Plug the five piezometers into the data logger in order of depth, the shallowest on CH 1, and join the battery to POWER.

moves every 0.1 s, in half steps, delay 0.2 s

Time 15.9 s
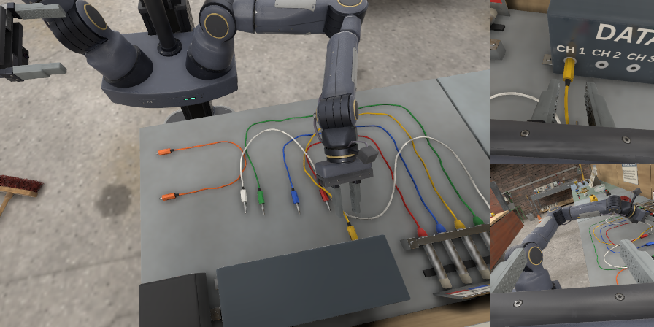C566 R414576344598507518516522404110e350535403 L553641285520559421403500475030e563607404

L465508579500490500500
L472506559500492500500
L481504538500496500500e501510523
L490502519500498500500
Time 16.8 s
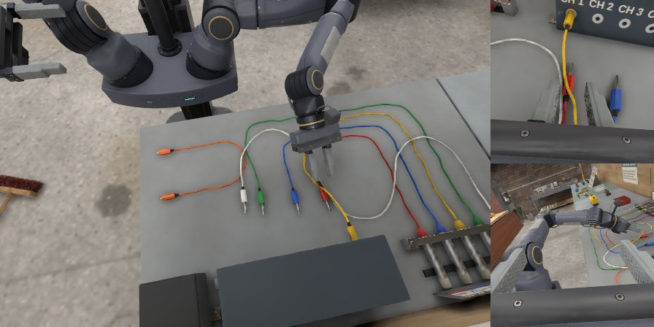C566 R414576344598507518516522404110e350535403 L546644301526558423405500469030e564608417

L485512463500510500500
L482518462500508500500
L488524470
L497526486
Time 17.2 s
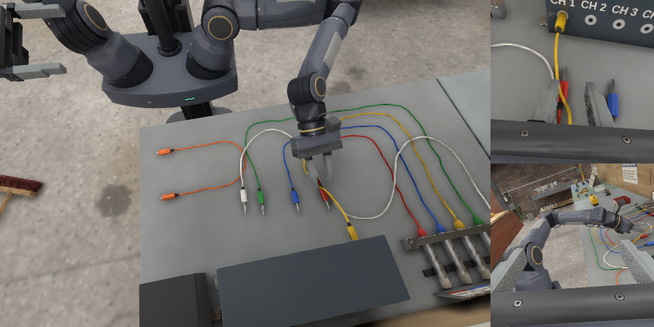C566 R414576344598507518516522404110e350535403 L544646295521558421403500474024e564610411

L498526496
L503522501
L512510504
L523502508e502504514
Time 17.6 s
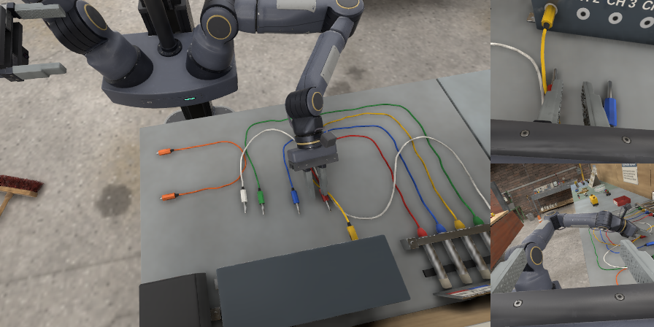C566 R414576344598507518516522404110e350535403 L544653291520558421403500475022e564614409

L528500510
L525500509
L515504505
L503510503
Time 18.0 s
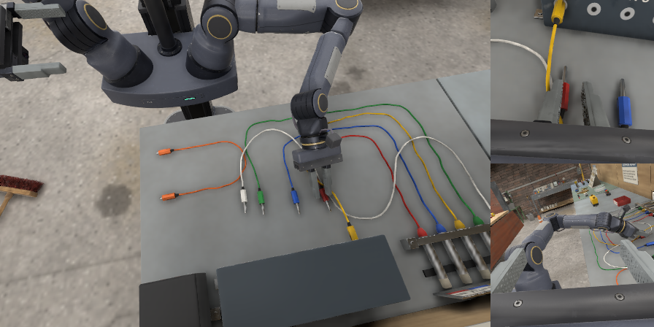C566 R414576344598507518516522404110e350535403 L549653293520558421403500475021e564614412

L499512503
L499508503500500500500
L499504503
hold
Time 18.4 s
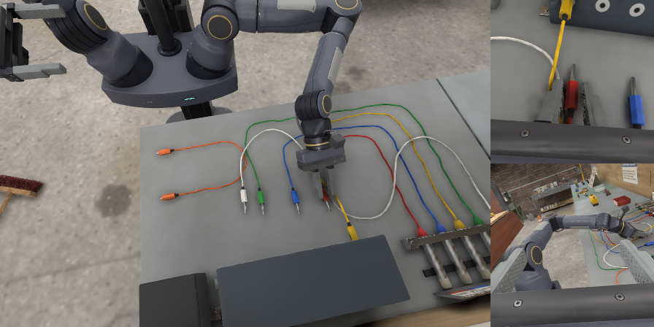C566 R414576344598507518516522404110e350535403 L550656293520558421403500475021e564615413

hold
L496498502500500500478
hold
hold
L499498503
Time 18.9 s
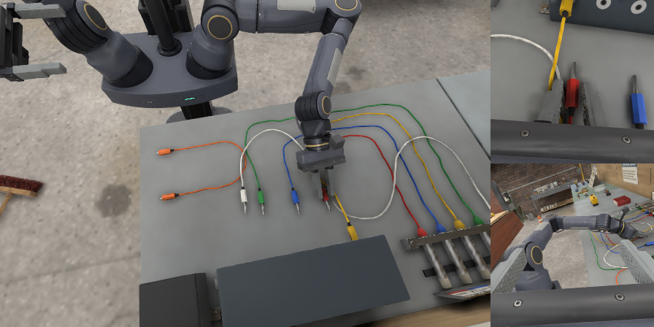C566 R414576344598507518516522404110e350535403 L550656293520558421403500476014e564616413

hold
hold
L498476505
L497450510
L495426509e498448505
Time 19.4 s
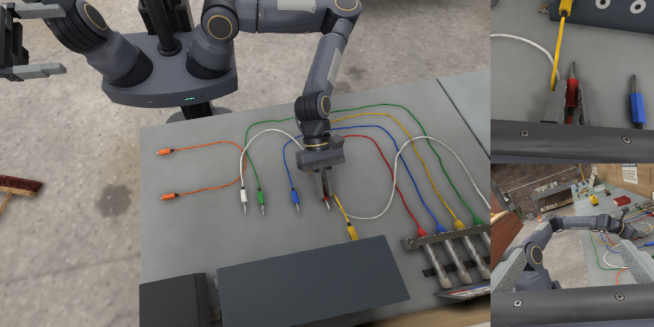C566 R414576344598507518516522404110e350535403 L550656293520558421403500475013e564614413

L491420499500502500500e496444500
L489444461500506500500e495462465
L486480424500506500500e493498425
L486504413500506500500e491520415
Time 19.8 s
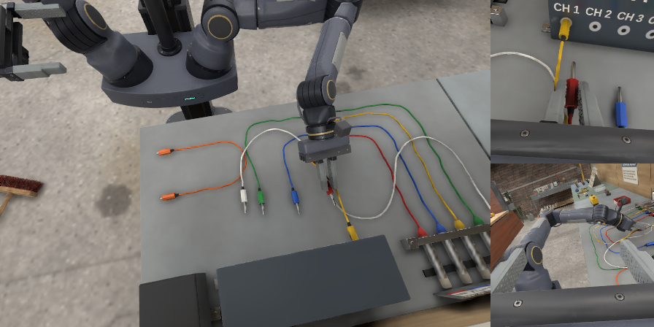C566 R414576344598507518516522404110e350535403 L548640291518559421403500477013e563604411

L488520423500506500500e490524428
L495530455
L499530481
L500518496
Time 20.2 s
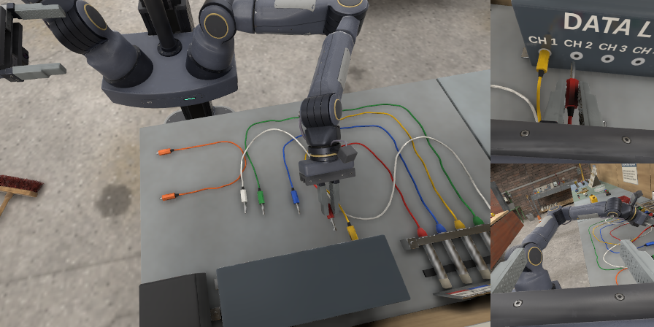C566 R414576344598507518516522404110e350535403 L546643275515559421402500481013e561608396

hold
hold
hold
L500498496
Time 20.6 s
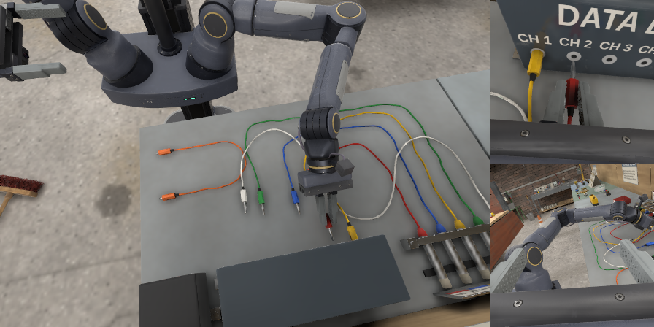C566 R414576344598507518516522404110e350535403 L546647274515559421402500481013e561610395

L503498490
L503498486
L501498482
L503498475
L503496471
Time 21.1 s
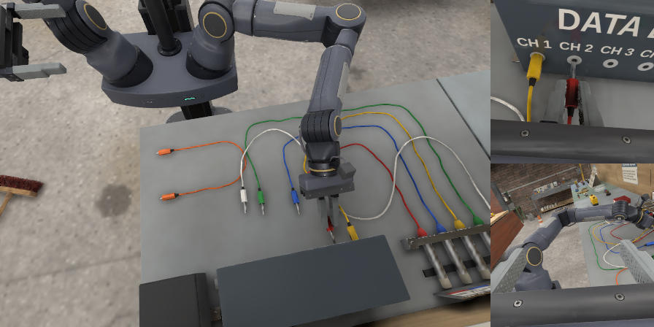C566 R414576344598507518516522404110e350535403 L547647271515559421402500481013e560610392

L505494470
L506492467
L505488470
L505486474495500498500
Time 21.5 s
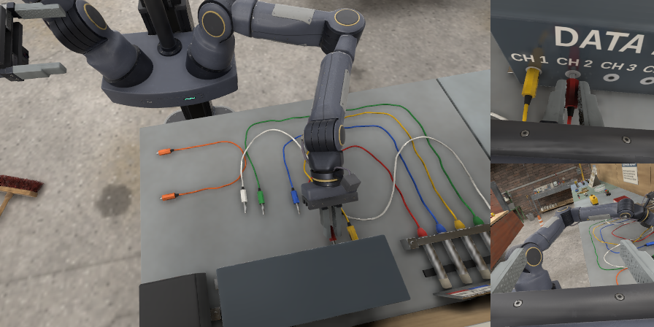C566 R414576344598507518516522404110e350535403 L548647265515560421402499481013e558609386

hold
L504486483
L501492497493500499500e503512507
L499498507e507514517
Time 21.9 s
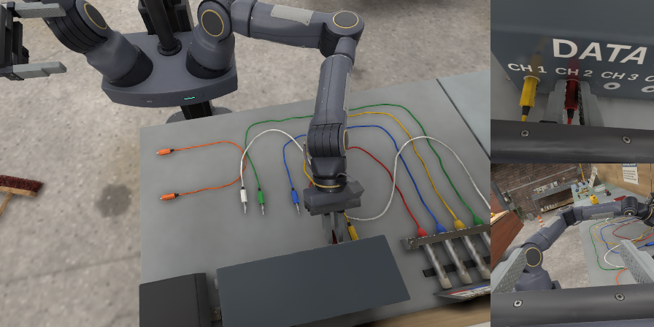C566 R414576344598507518516522404110e350535403 L548647263515561422402500481014e558609385

L497500510e505508513
Le503504507
hold
hold
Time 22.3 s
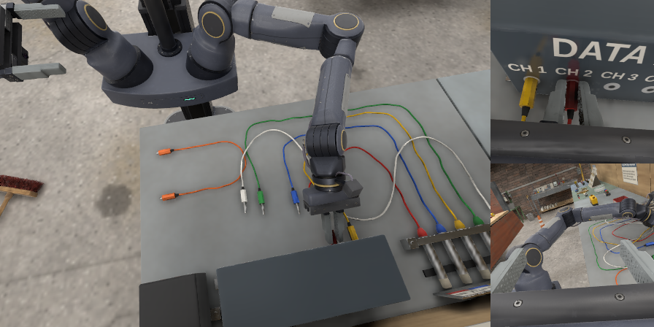C566 R414576344598507518516522404110e350535403 L548647263515558420402500481013e559611386

L497500508500500500517
hold
hold
hold
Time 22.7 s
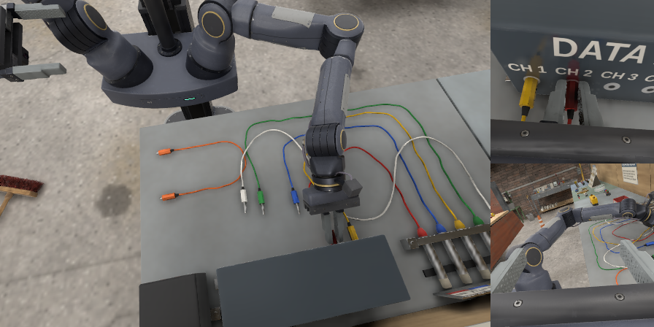C566 R414576344598507518516522404110e350535403 L548647263515558420402500481013e559611387

hold
hold
hold
hold
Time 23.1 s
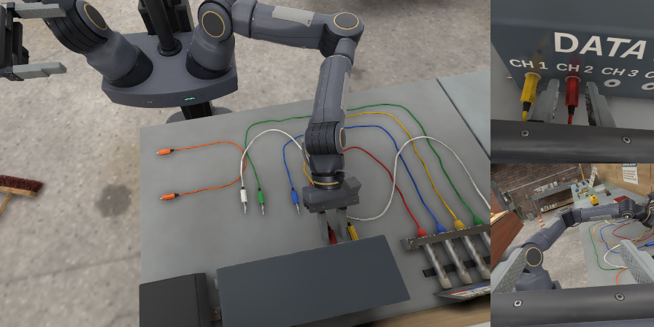C566 R414576344598507518516522404110e350535403 L548647264515558420402500481030e559611387

hold
L493476516
L484458530
L458464545502502499500
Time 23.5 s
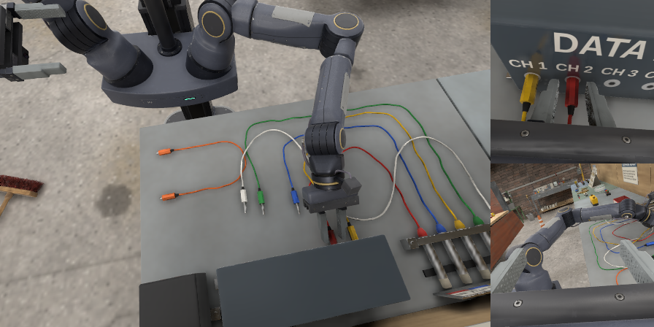C566 R414576344598507518516522404110e350535403 L547644266515558420402500481030e559610388

L429480555502504499500
L415494556500504500500e506496521
L408502555501504502500e505506511
L408506555503504501500
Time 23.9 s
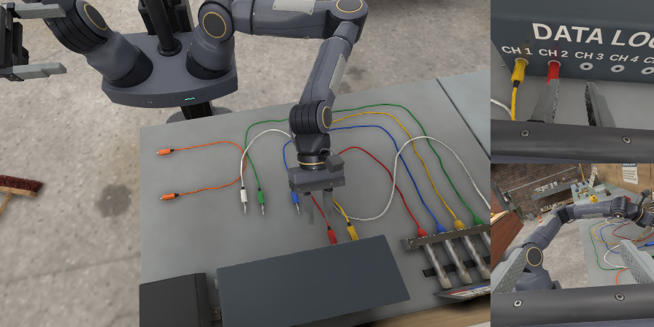C566 R414576344598507518516522404110e350535403 L532640278513558420401500484030e560605394

L408506555
L405506554500504500500
L405506554500504500500e492506475
L413506551502504499500e492508471
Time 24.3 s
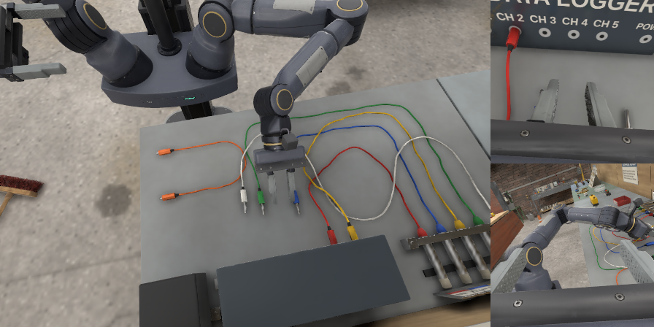C566 R414576344598507518516522404110e350535402 L514642288511559420401500486030e560605393

L420506548503504501500
L435504537
L457502526500502500500
L477502513
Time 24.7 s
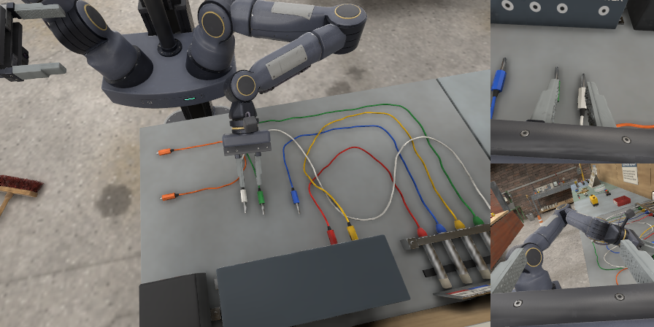C566 R414576344598507518516522404110e350535403 L497643298509560420401500488030e558606386

hold
hold
L501498502
L500500500500500500494
L503512490
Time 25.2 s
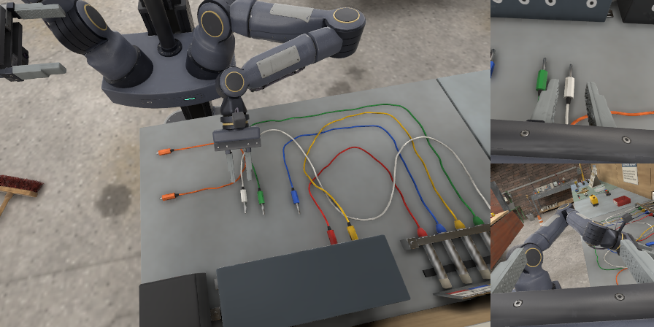C566 R414576344598507518516522404110e350535403 L494644299509560420401500489030e557606384

L504528477
L503542471
L505548470e496544484
L503540481
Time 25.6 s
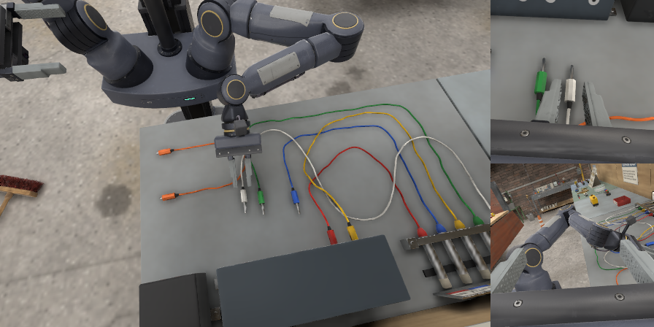C566 R414576344598507518516522404110e350535403 L495651294509560420401500489024e557610382

L501530493
L500516500
hold
hold
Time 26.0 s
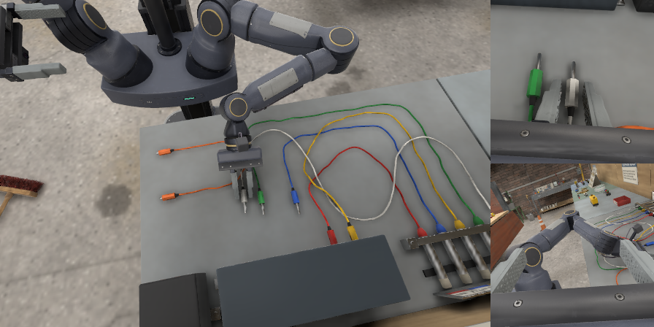C566 R414576344598507518516522404110e350535403 L496657292509560420401500489024e556616380

L499498503500500500476
hold
hold
hold
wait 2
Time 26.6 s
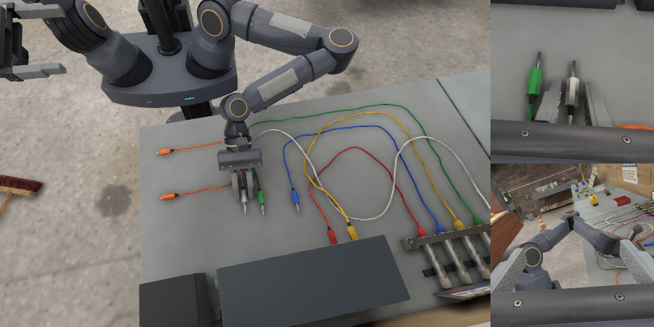C566 R414576344598507518516522404110e350535403 L495657292509560420401500489014e556616380

hold
hold
L500476504
L500450511
L505428513
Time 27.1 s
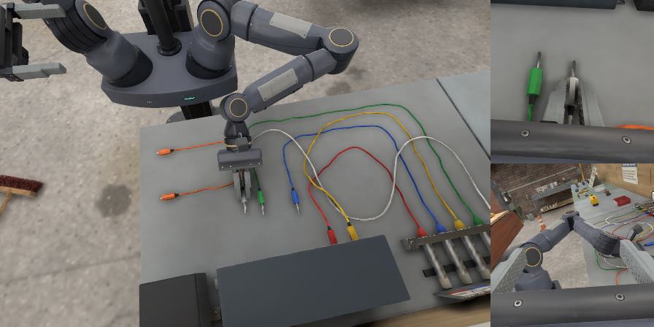C566 R414576344598507518516522404110e350535403 L496653293509560420401500489014e556614381

L516420507e505444522
L543446485500498500500e507470527
L573476462500494500500e509490529
L586494452e512504530
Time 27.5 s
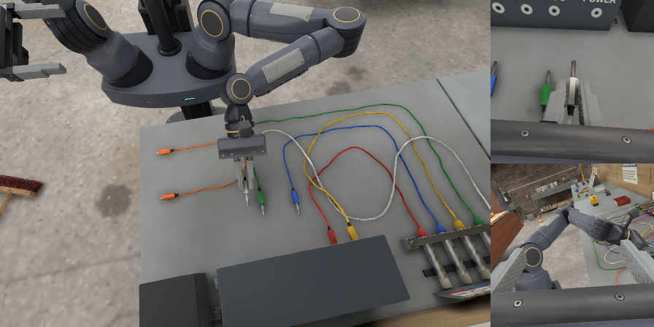C566 R414576344598507518516522404110e350535403 L503640291510560421401500487014e557604385

L586500452498496501500
L586500452498494501500
L584502453499494498500
L577510456499496498500
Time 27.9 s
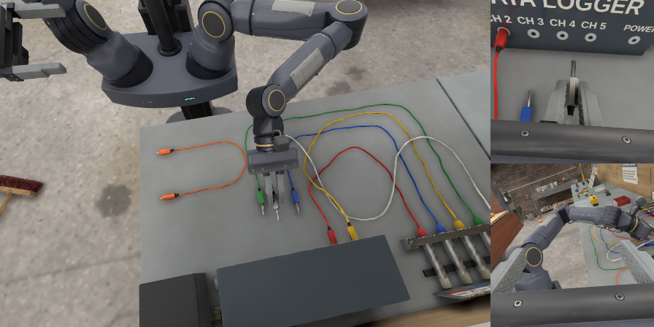C566 R414576344598507518516522404110e350535403 L520640281512560421401499484014e559605390

L566518460499496498500e498520490
L539526473e501532491
Re501498497 L514530486e499526492
L503520497
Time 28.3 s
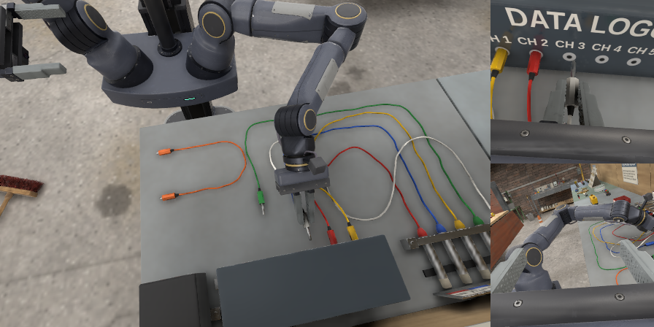C566 R414575344598507518516522404110e350535403 L534645272515560421402500482014e559609389

hold
hold
hold
L498496496
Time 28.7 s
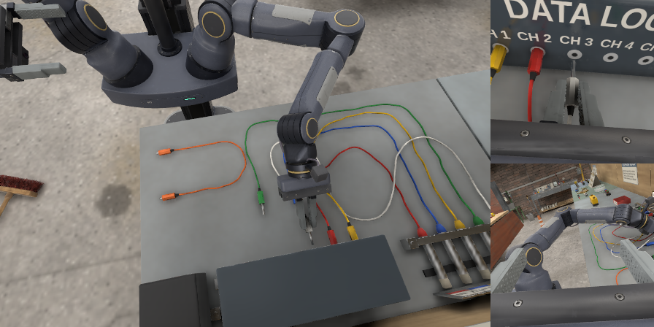C566 R414576344598507518516522404110e350535403 L534647272515560421402500481014e559610388

L500496489
L500498485
L501498482
L503496475
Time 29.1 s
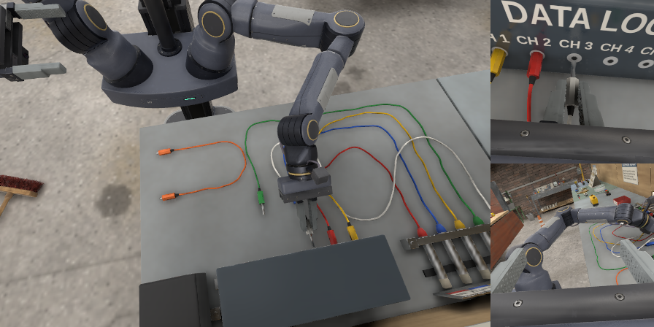C566 R414576344598507518516522404110e350535403 L534647269515560421402500481014e558610386

L503496471
L504494468
L504492468498500501500
L505488465
